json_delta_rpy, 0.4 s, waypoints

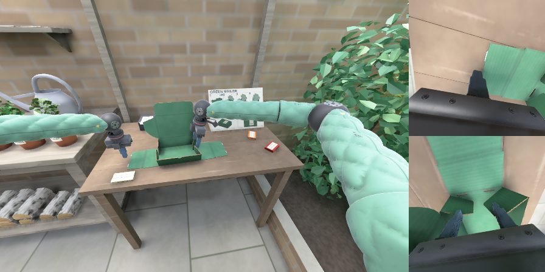R 811 -63 882, 3 18 -98, -99 -10 -5, 68. L 794 334 842, 0 0 -100, 4 -100 0, 0. Base. Head -9 34. Camera 148 -11 1380, 81 -12 -57, -15 -99 0

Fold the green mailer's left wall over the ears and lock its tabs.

{"right": {"position": {"x": -1.6, "y": -0.5, "z": -12.5}, "rotation": {"roll": -0.5, "pitch": 2.0, "yaw": 0.1}}, "left": {"position": {"x": 0.0, "y": 0.8, "z": -0.7}, "rotation": {"roll": 0.1, "pitch": -0.1, "yaw": 0.0}}, "head": {"pan": 0.1, "tilt": 0.0}}
